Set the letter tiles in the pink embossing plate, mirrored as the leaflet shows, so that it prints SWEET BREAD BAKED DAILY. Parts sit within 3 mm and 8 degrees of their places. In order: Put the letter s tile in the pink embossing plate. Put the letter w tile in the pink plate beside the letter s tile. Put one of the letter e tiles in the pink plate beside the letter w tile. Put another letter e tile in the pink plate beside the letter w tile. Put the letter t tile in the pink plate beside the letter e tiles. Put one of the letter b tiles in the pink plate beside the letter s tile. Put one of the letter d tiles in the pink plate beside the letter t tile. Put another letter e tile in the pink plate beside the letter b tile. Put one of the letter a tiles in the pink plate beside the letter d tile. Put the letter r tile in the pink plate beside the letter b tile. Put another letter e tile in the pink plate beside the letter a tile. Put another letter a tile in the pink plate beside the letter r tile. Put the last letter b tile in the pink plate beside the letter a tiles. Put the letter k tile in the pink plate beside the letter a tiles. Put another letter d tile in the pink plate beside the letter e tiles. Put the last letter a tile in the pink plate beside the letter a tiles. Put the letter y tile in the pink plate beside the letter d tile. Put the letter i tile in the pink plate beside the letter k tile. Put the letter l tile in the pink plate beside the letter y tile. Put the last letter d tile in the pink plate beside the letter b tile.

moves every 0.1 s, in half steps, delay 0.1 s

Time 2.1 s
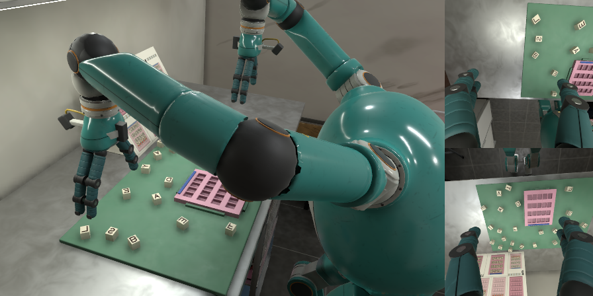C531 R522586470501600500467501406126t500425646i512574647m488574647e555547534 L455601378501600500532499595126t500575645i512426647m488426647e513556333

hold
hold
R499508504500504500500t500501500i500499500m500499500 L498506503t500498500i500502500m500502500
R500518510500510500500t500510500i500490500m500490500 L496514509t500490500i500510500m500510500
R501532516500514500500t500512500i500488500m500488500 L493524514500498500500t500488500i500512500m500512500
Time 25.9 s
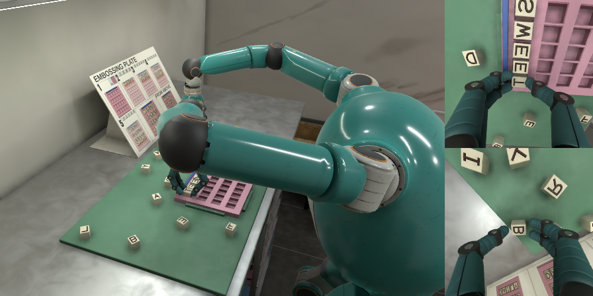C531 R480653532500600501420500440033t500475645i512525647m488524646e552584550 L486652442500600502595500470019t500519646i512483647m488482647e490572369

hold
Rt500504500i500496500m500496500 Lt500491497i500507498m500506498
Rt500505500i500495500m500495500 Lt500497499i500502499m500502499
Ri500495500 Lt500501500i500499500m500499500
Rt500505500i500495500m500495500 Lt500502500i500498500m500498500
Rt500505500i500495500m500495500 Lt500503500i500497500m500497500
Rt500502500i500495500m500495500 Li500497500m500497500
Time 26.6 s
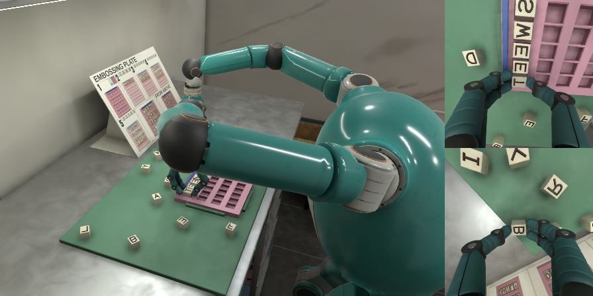C531 R480653532500600501420500440023t500480645i512520647m488520646e552584550 L486651442500600502595500470022t500521646i512482647m488481647e490572369

Rt500502499i500498499m500499499 Li500497500m500497500
Rt500507497i500495498m500496498 Li500497500m500497500
Rt500511496i500493497m500494497
Rt500511496i500492497m500492498 Li500497501m500497501
R500498500t500511496m500492498 L500498500i500497501m500497501
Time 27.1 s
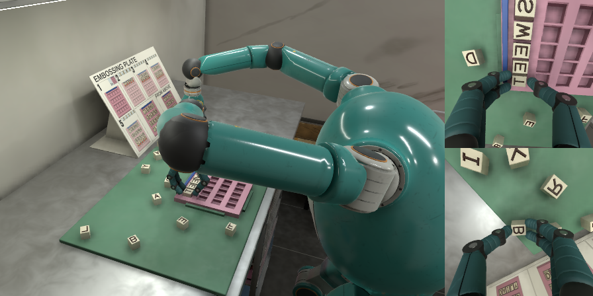C531 R480653532500600501420500440020t500481645i512518647m488518646e552584550 L486651442500600502595500470026t500523646i512480646m488479646e490572369

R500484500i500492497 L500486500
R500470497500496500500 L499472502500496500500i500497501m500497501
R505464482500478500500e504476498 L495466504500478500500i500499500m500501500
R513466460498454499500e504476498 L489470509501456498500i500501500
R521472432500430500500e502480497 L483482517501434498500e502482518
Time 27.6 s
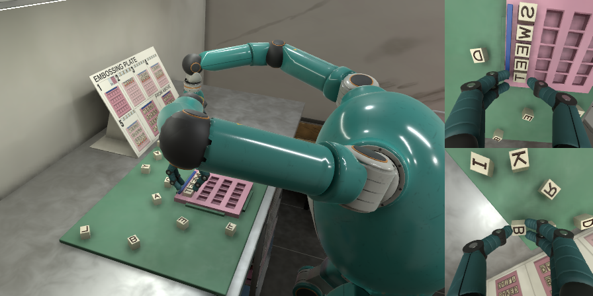C531 R480648530500600501424500435019t500481645i512518646m488518646e552582550 L485647442500600501597500476029t500523646i512477647m488476647e491570369

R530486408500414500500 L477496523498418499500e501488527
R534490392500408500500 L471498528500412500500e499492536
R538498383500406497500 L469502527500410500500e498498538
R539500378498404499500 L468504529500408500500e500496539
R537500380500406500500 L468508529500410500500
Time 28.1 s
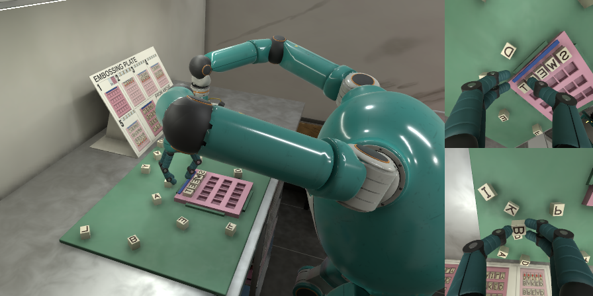C531 R490644503500600500500500400019t500481645i512518646m488518646e549579546 L478645449500600501584499555028t500523646i512478647m488478647e491567378

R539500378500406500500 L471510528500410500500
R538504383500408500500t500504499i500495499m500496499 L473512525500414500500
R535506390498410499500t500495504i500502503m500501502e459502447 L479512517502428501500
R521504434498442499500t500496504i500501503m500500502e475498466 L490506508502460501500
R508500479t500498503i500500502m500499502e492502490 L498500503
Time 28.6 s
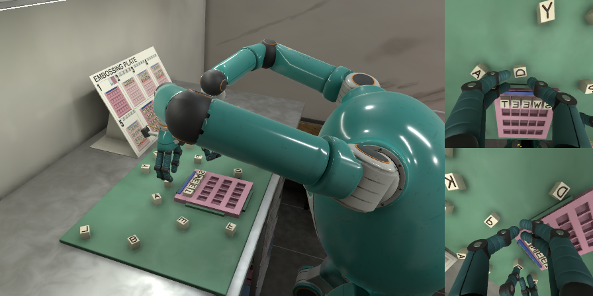C531 R499644474500600500571500430001t500492642i512509644m488510645e541579537 L471647455500600500528500596028t500523646i512478647m488478647e491569385

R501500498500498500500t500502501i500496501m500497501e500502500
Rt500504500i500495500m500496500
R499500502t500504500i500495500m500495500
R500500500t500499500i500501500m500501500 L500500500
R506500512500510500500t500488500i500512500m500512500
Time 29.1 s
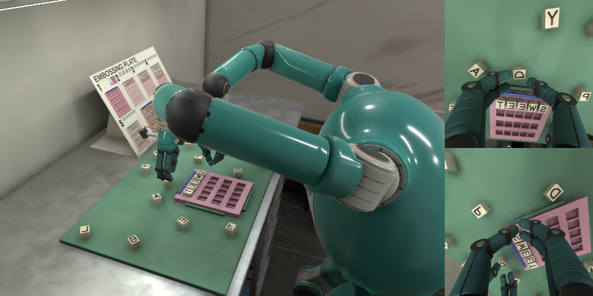C531 R500644472500600500577500436000t500492645i512507647m488507647e539579535 L471647455500600501523499597028t500523646i512478647m488478647e491568386

R515500527500524500500t500482500i500518500m500518500
R527504555500540500500
R539506581500552500500t500492500
R548508599500558500500e576492577
R552508604500558500500e587488575
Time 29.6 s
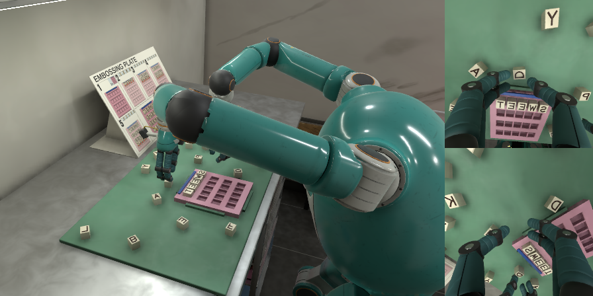C531 R507645485500600500553501415032t500475645i512524647m488524647e551578549 L471647456500600501523499597028t500523646i512478647m488478647e491568386

R553508605498560499500e593494570
R550508600498560499500e594494561
R540506579501552498500
R527502555501540498500
R514502529500524500500
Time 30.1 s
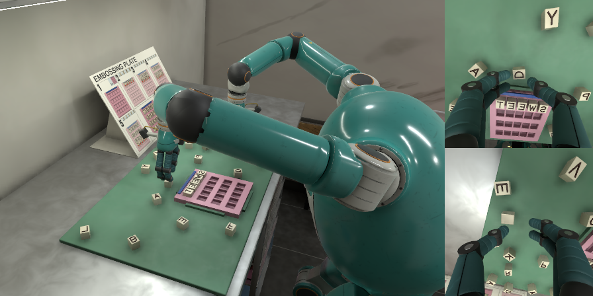C531 R518647509500600500507500400033t500474645i512524647m488524647e570577561 L471647456500600501523499597028t500523646i512478647m488478647e491568386

R505502511
hold
R500500500501500498500
hold
hold
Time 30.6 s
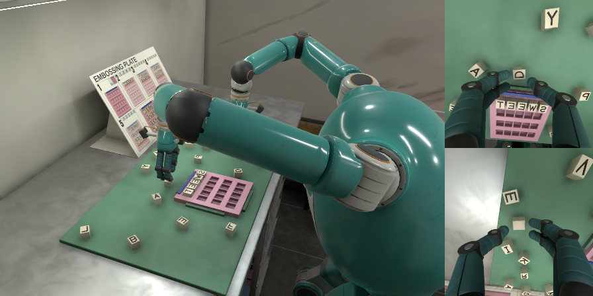C531 R520647512500600500496500400033t500475645i512524647m488524647e574577563 L471647456500600501523499597028t500523646i512478647m488478647e491568386

Re500488497
Re499474494
R498498499e499468492
Re500466490 Le500498503
Re498462486
